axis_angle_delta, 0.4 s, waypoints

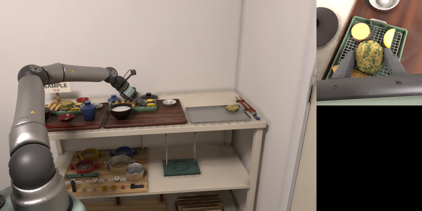R 692 275 860, 63 -24 -74, -36 -93 0, 54. Base. Camera -138 -672 1333, 66 65 -37, 69 -72 -4

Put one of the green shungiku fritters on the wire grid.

position: -0.1 0.1 -0.1; gripper: 6.7
base: 0.0 0.0 0.0
